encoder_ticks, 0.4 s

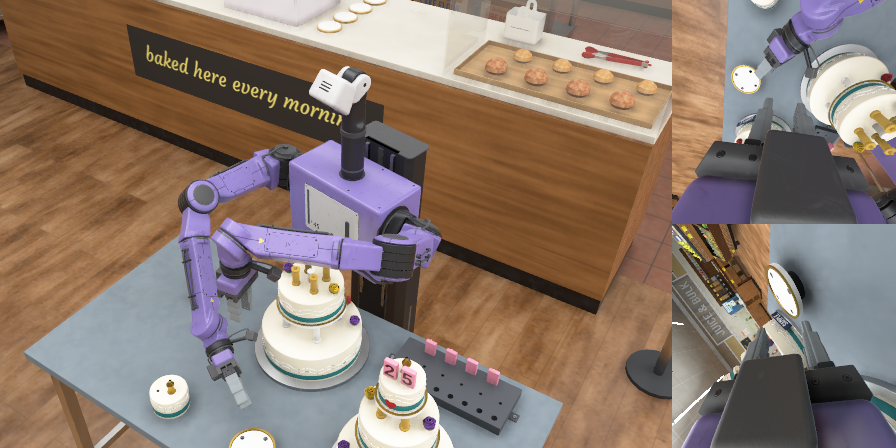R joints 97 8 48 77 65 -21 -28, 569 136 808, 24 88 -42, -36 -32 -87, 48. L joints 125 26 72 83 -21 -114 20, 520 98 1056, 0 0 -100, -94 -33 0, 32. Torso joints 664. Base. Camera 1190 1043 2202, -57 -55 -62, -70 72 1
3150,2141,2591,2927,2791,1809,1730,48,3473,2344,2870,2988,1808,750,2270,32,664,0,0,2048

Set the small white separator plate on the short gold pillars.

2959,2170,2728,2838,2801,1761,1499,48,3473,2344,2870,2988,1808,750,2270,32,664,0,0,2048
